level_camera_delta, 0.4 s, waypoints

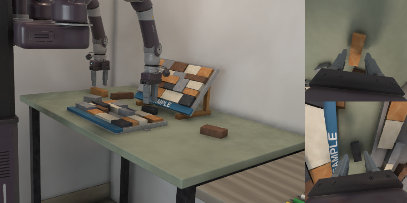R 7 351 1614, 0 100 -1, -57 -1 -82, 45. L -262 350 1949, 0 100 0, 78 0 63, 55. Base. Camera 413, 1 22 98, 100 -5 0

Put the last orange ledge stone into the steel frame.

R500526501 L500500500 B500500500
